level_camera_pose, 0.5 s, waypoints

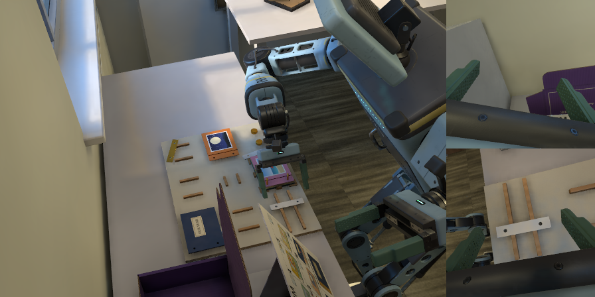R 97 999 937, 14 79 -59, -97 0 -22, 109. L 162 608 458, -95 8 -30, -24 44 87, 110. Base. Camera 1855, -5 66 75, 100 8 0
R524750484514579441403500478109 L540652364405508470476544587110 B500500500

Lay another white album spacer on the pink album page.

R525760482 L540652364405509470476544587110
